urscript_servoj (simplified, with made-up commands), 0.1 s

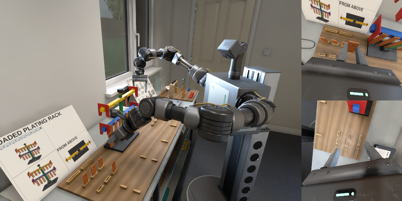R joints 130 44 -125 86 -68 44 50, 561 -338 250, 3 38 -92, 100 -8 1, 76. L joints 102 34 -99 84 -46 -6 110, 741 185 189, 62 -36 -70, -50 -86 0, 24. Torso joints 624. Base. Camera 671 915 654, -14 -92 -36, -99 15 1
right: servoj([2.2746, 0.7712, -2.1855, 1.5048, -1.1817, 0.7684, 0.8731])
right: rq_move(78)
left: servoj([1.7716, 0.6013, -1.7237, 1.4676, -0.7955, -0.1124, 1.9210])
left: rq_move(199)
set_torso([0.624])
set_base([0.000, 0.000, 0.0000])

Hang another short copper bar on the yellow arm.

left: servoj([1.8526, 0.4832, -1.6932, 1.4573, -0.9515, -0.0909, 2.0508])
left: rq_move(254)
set_base([0.000, 0.000, -0.0001])
